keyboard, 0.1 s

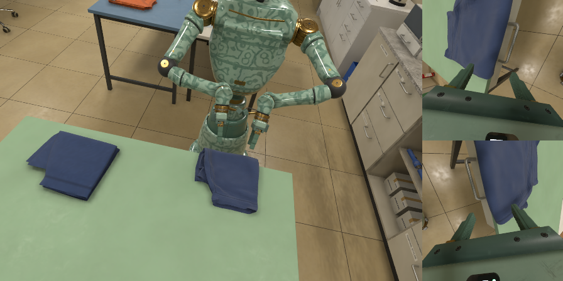R 164 879 818, 4 81 -58, -11 -58 -81, 80. L 314 880 797, -20 81 -55, 12 58 81, 80. Base. Camera 1756, 10 74 67, 99 -14 0

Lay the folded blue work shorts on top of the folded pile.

R> a3 f5 k3 j1 L> a1 f5 w1 k3
